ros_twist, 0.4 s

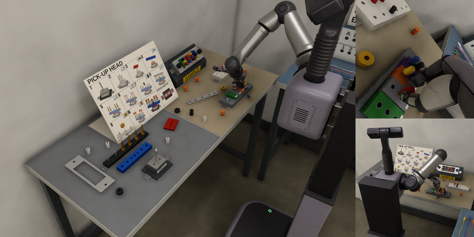R 406 -247 913, 0 0 -100, -9 -100 0, 1, tips 13 30 104, 13 49 106, 6 37 54, -9 36 48. Base. Camera -48 1016 1833, 40 -64 -65, -85 -53 0

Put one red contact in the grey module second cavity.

twist: {linear: {x: 0.000, y: 0.000, z: -0.008}, angular: {x: 0.00, y: 0.00, z: 0.00}}
gripper: {position: 0.000}
thumb: {thumb_x: 0.001, thumb_y: -0.003, thumb_z: 0.001}
index: {index_x: 0.002, index_y: 0.001, index_z: 0.000}
middle: {middle_x: 0.000, middle_y: 0.002, middle_z: -0.002}
ring: {ring_x: 0.000, ring_y: 0.000, ring_z: 0.000}
cmd_vel: {linear: {x: 0.000, y: 0.000}, angular: {z: 0.000}}
